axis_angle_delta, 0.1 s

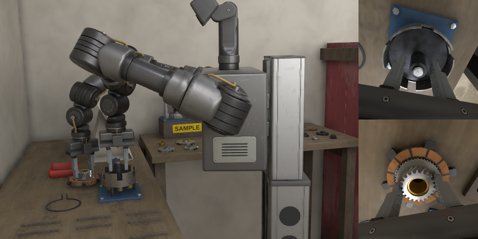R 569 -136 861, 0 0 -100, -70 -72 0, 51. L 417 -30 913, 0 0 -100, -96 -27 0, 40. Base. Camera 113 1276 1293, 7 -98 -17, -100 -7 -3

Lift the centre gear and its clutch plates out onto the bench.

right position: -0.1 0.0 0.0; rotation: 0.88 -0.47 0.07 0.1; gripper: 4.2
left position: -0.1 0.0 -0.1; rotation: -0.34 -0.94 -0.08 0.1
base: 0.0 0.0 0.0
